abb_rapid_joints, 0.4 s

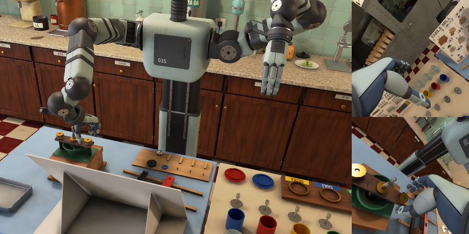R joints 109 8 31 62 72 -75 143, 466 -196 168, -1 -1 -100, -96 29 0, 48, tips 13 9 104, 20 69 105, 6 70 105, -8 34 55. L joints 170 61 47 110 79 -17 -47, 438 343 445, 0 0 -100, -100 0 0, 81, tips 13 10 103, 18 -89 104, 3 -89 105, -11 -90 102. Torso joints 814. Base. Camera 1241 282 776, -84 -19 -51, -25 97 6
T_ROB_R: MoveAbsJ [108.7,7.6,31.0,62.2,72.4,-75.2,143.3], vmax, fine, tool0;
T_ROB_R: g_MoveTo 47.9;
T_ROB_R: Set_thumb [12.9,9.0,104.4];
T_ROB_R: Set_index [20.2,69.4,105.1];
T_ROB_R: Set_middle [5.7,69.6,105.4];
T_ROB_R: Set_ring [-8.2,33.6,55.1];
T_ROB_L: MoveAbsJ [170.0,61.2,47.0,110.5,79.5,-16.6,-46.7], vmax, fine, tool0;
T_ROB_L: g_MoveTo 80.6;
T_ROB_L: Set_thumb [12.6,10.3,103.3];
T_ROB_L: Set_index [17.7,-89.0,104.3];
T_ROB_L: Set_middle [3.4,-89.5,105.3];
T_ROB_L: Set_ring [-10.6,-90.1,102.1];
Set_torso [814.2];
Set_base [0.0,0.0,0.0];

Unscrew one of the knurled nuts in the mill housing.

T_ROB_R: MoveAbsJ [107.1,7.8,31.7,61.4,72.0,-74.1,143.8], vmax, fine, tool0;
T_ROB_R: g_MoveTo 47.8;
T_ROB_R: Set_thumb [12.8,8.8,104.4];
T_ROB_R: Set_index [20.2,69.5,105.1];
T_ROB_R: Set_middle [5.7,69.4,105.4];
T_ROB_R: Set_ring [-8.2,33.6,54.7];
T_ROB_L: MoveAbsJ [170.0,61.1,47.0,110.5,79.5,-16.6,-46.6], vmax, fine, tool0;
Set_base [-0.1,0.0,0.0];
